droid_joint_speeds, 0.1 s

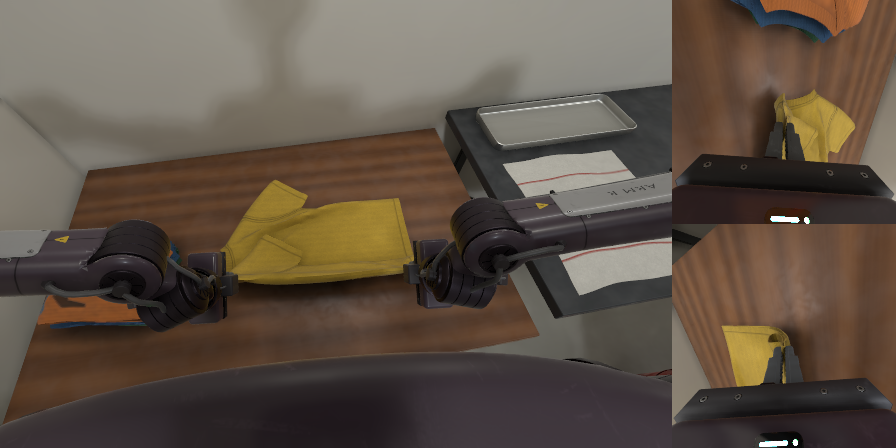R joints 92 55 -123 140 -61 -50 77, 353 -186 67, 46 -1 -89, -89 2 -46, 4. L joints 93 58 -124 139 -55 -49 67, 360 190 67, 47 -1 -88, 88 -2 47, 4. Torso joints 736. Base. Camera 123 -6 632, 52 -4 -85, -8 -100 0

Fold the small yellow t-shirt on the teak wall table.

[-0.24, 0.02, -0.31, 0.03, 0.59, -0.56, -0.42, 0.95, -0.61, 0.28, -0.03, 0.05, 0.84, -0.62, -0.90, 1.00, 0.003, 0.000, 0.000, 0.00]
